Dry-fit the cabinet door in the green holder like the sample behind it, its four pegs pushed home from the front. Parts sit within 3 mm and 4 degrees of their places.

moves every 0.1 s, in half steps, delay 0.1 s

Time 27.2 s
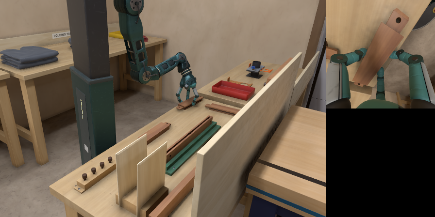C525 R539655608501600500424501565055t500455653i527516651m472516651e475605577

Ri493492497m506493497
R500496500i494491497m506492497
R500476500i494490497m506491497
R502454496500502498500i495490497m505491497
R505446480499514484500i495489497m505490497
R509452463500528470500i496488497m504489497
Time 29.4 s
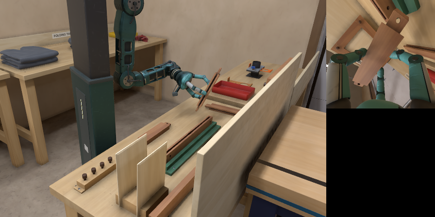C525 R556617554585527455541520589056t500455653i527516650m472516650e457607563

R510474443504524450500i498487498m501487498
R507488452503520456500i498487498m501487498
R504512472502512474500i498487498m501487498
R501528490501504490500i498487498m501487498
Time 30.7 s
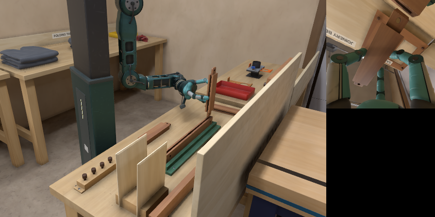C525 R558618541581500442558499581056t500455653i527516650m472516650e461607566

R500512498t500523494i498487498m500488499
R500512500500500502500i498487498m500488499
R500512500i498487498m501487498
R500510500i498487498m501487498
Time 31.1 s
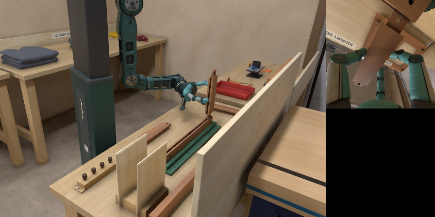C525 R558620541581501441559500581056t500455653i527516650m472516650e462607566

R500512500i498487498m501487498
R500512500i498487498m500488498
R500510500i498487498m500488499
R500510500i498487498m500488499
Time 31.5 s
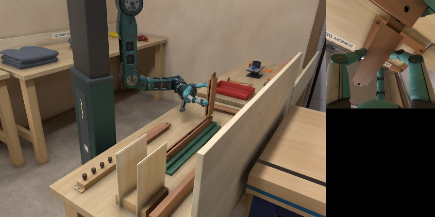C525 R558623541581501441559500581056t500455653i527516651m472516650e462607566

R500512500i498487498m500488499
R500512502i498487498m501487498
R500512502i498487498m501487498
R500510500i498487498m501487498
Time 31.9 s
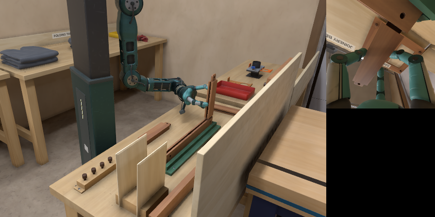C525 R558625541581501441559500581056t500455653i527516651m472516651e463607567

R500512500i498487498m500488498
R500510500i498487498m500488498
Ri498487498m501487498
Ri498488498m501487498
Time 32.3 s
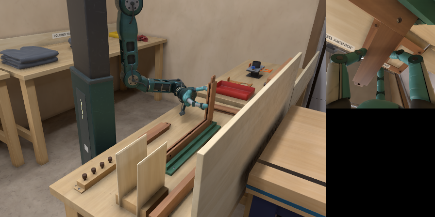C525 R558627541581500441559499581056t500455653i527516651m472516651e463607567

Ri498488498m501487498
Ri499488498m501487498
R498506500t500513497i498495499m502495499
Rt500501500i500499500m500499500
R498506502t500499500i501500500m499500500
R496506502t500499500i502501500m498501500
R488502505t500499500i502501500m498501500
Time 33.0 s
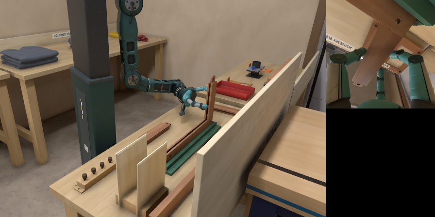C525 R558627541581501441559500581060t500452653i528516651m470517651e463607567

R473500516t500499500i503501500m497501500
R462500533500498504500t500493500i512507501m489506501
R460502549499494514500t500488499i519511501m486508501
R476504558500488528500t500492499i515509501m487508501
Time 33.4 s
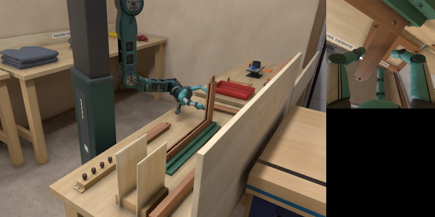C525 R551628548582504442558502582077t500446653i538522652m462522652e459607565

R506504559501482540500t500498500
R530506556502480550500t500504500
R546508555504480552500
R554512554508482553500
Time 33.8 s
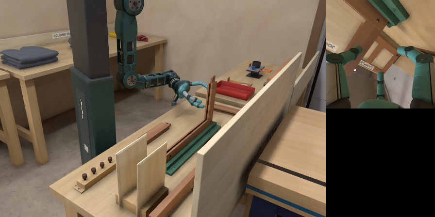C525 R556630560582533454543517589090t500445652i546527652m455526652e461607566

R564512553512484553500
R573508549512484555500
R577506544508482555500
R576504537504478552500
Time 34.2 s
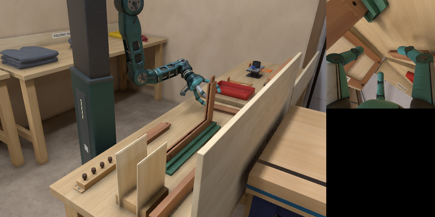C525 R570633571568565466524523594090t500446652i546527652m454526652e477605575

R568504531498474552500
R560504524496470550500
R553506518496470550500
R549508514499470548500
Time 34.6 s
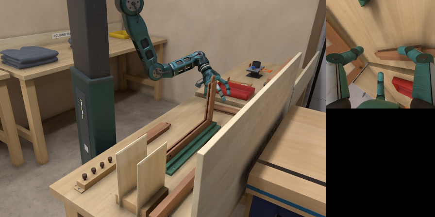C525 R582635576545586476496529596090t500446652i546527652m454526652e495599581

R545508513503468548500
R541508511509468547500
R539506509513468545500
R534508506517470541500
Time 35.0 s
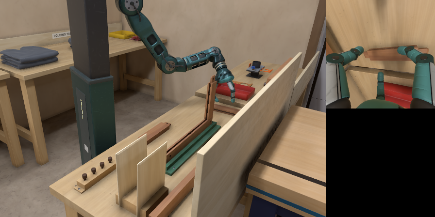C525 R590637579518598488466517592090t500446652i546527652m454526652e512590582

R528514506518472535500
R520526503514478525500
R510536503
R502532500504498502500
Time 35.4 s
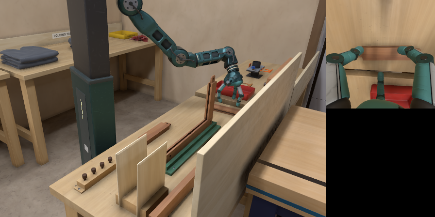C525 R594642580499600499450500587090t500446652i546527652m454526652e522582581

R498518502
hold
R500500500
hold
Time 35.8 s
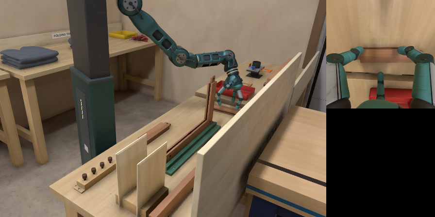C525 R594644580500600500451500587090t500446652i546527652m454526652e522582581

R502510498
R500532498
R500548498500500498500
R500550498
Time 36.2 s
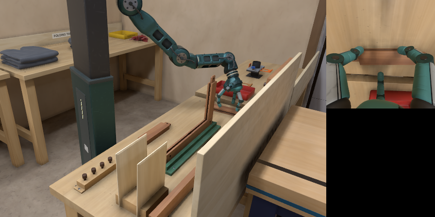C525 R594650580500600500451500587090t500446652i546527652m454526652e522582580

R500538500
R500520500
hold
hold
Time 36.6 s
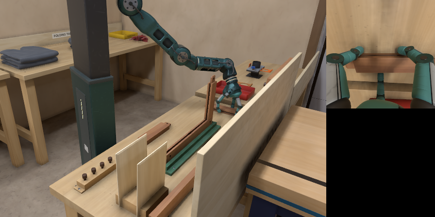C525 R594655580500600500451500587090t500446652i546527652m454526652e523581581

Rt500502500i498499500m502499500
Rt500505500i495497500m505497500
Rt500505500
Rt500505500i496497500m504497500
Rt500505500i496498500m504498500
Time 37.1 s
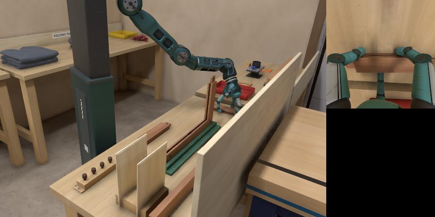C525 R594655580501600500451500587080t500451652i542524652m459524652e523581581

Rt500505500i496498500m504498500
Rt500505500i496498500m504498500
Rt500505500i496498500m504498500
Rt500505500i496498500m504498500
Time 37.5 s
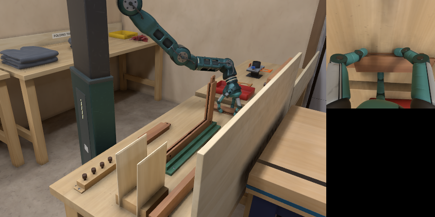C525 R594655580501600500451500587071t500457652i538522652m462522652e523581581

Rt500505500i496498500m500500501
Rt500500501i496498500m499500500
Rt500499500i496498500
Ri496498500
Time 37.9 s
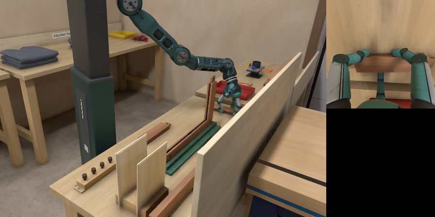C525 R594655580501600500451500587067t500459653i535520652m461523653e523581581

Ri496498500
Rt500504499i497498499m504498499
Rt500511498i489494497m513493498
Rt500517496i482490494m520488495
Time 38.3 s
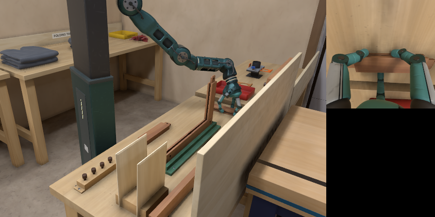C525 R594655580500600500451500587063t500461652i531518652m461522652e523581581

Rt500516496i481489493m522487494
Rt500512496m523487493
Ri487493495
hold
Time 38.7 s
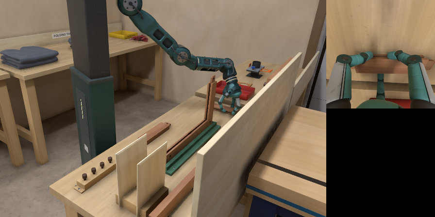C525 R594655580501600500451500587052t500471650i523514650m459523653e523581581

hold
R500478500
R498456500498500498500
R492444497487504487500
R484446493474506476500
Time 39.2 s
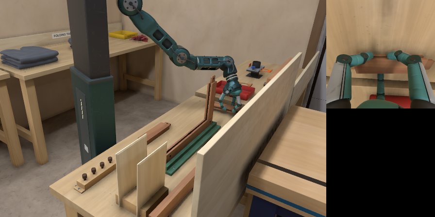C525 R594649580502600499451502587051t500471649i523513650m459524653e519585581

R475448490468508466500
R471450486467508460500
R465450481467508456500
R463448479467504456500
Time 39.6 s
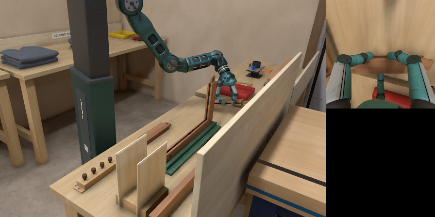C525 R590638577527593476460533586051t500472649i523513650m459524653e504595583

R460446477467500456500
R460442475467498458500
R458442475467496458500
R456442475467494456500
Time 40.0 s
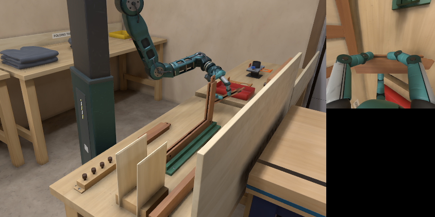C525 R582626571553573456476562574051t500472649i523513650m459524653e487603579

R454442475469496456500
R454442475471496454500
R454442475471496454500
R454444477473496454500
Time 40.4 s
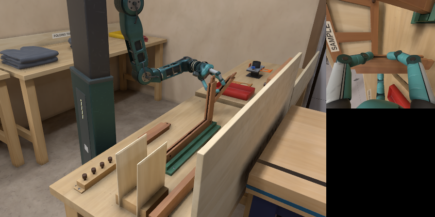C525 R573613566574541446497581558051t500472649i523513650m459524653e472606572

R455448479475496454500
R459456481477496458500
R471466488480496469500
R480476493487498479500
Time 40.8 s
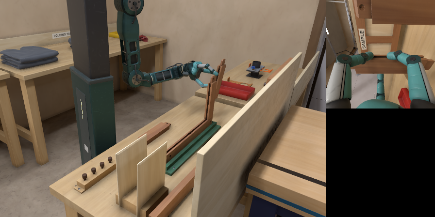C525 R565602561583507445522587543051t500472649i523513650m459524653e464607567

R490488497493498489500
R496496498498500496500
R500500500
hold
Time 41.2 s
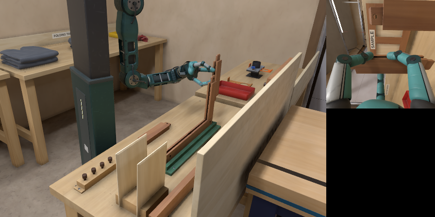C525 R563599561584499446528587540051t500472649i523513650m459524653e463607567

R500500500 B499500501
R500500498 B494500501
B483500500
B470500500
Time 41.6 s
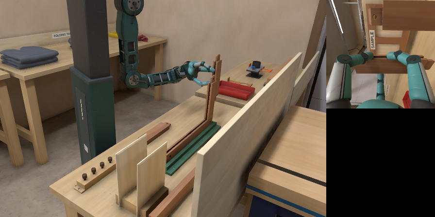C525 R562599560584499445527587540051t500472649i523513650m459524653e460607565

B458500500
B449500500
B441500499
B436500499
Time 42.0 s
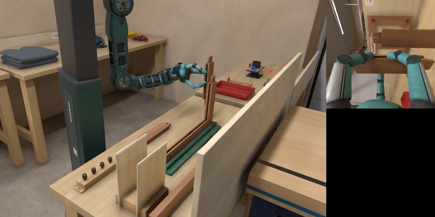C525 R547599549584499445528587540051t500472649i523513650m459524653e444607553

B433500500
B432500500
B434500500
B438500500
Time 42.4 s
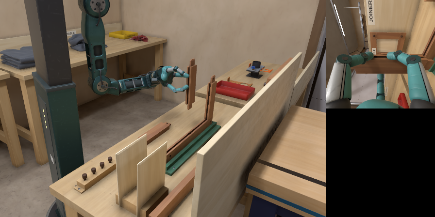C525 R524599533584499445528587540051t500472649i523513650m459524653e421607537

B446500500
B454500500
B465500500
B476500500
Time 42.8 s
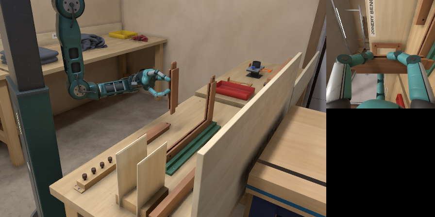C525 R506599520584499445528587540051t500472649i523513650m459524653e405607525

B489500500
hold
hold
hold
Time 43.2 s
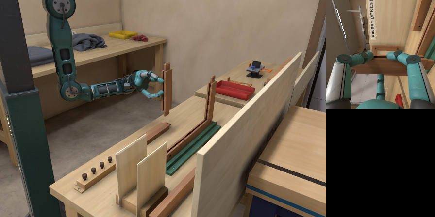C525 R503599518584499445528587540051t500472649i523513650m459524653e403607524

hold
hold
hold
hold
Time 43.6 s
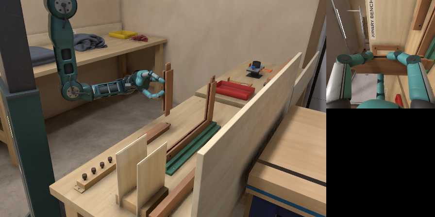C525 R503599518584499445528587540051t500472649i523513650m459524653e403607524

hold
R517502489500504500500
R532502476498508498500
R551504462500508496500
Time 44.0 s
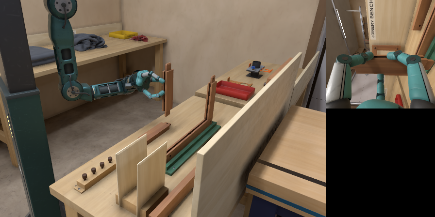C525 R505599517583499444528587540051t500472649i523513650m459524653e406607525

R564506450502504496500
R574508443504500498500
R574508443504496502500
R570512449502494504500
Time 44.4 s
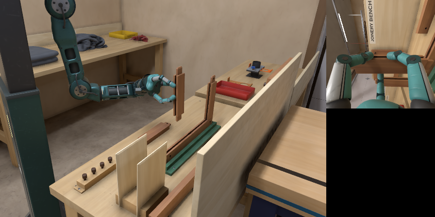C525 R519601506581497442531586540051t500472649i523513650m459524653e416606528

R559516456498492504500
R536522474
R513526491
R500518500
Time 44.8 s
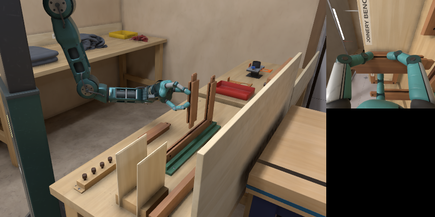C525 R529605498584499445528587540051t500472649i523513650m459524653e422605527

hold
hold
hold
R500502500
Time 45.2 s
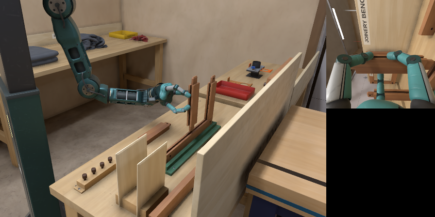C525 R529606498584499445528587540051t500472649i523513650m459524653e422605527

R500506500500500502500
R498508500
R498510498502498502500
R498510498502498502500
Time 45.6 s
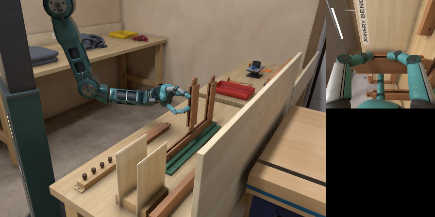C525 R529608498584500446526587541051t500472649i523513650m459524653e422605527

R500510500
R500512500
R500512500
R500512500
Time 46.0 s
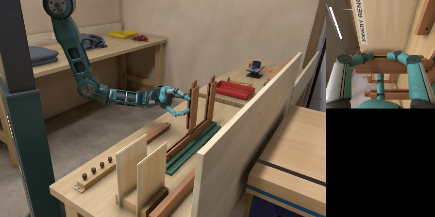C525 R529611498584501446525587541051t500472649i523513650m459524653e422605527

R500510500
R500510500
R500510500
R500512500
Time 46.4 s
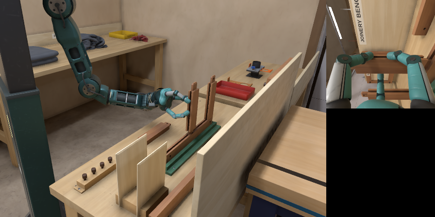C525 R529613498584501446526587541051t500472649i523513650m459524653e423605527

R500510500
R500510500
R500512500
R500512500
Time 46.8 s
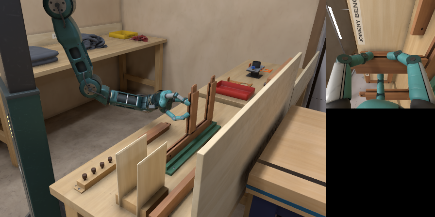C525 R529615498584501446526587541051t500472649i523513650m459524653e425604527

R500512500
R500508500
hold
R498504500500500502500i491495496
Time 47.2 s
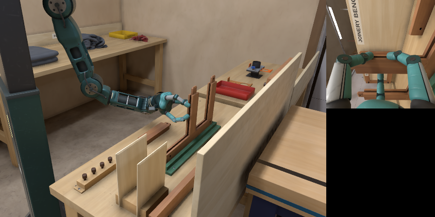C525 R529617498584500446526587541051t500472649i522513650m459524653e426604527

hold
R500506500
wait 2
Rt500503499i493496497m523487494
R498504502t500493502i504502501m513492498
Rt500480503i518510503m501500500
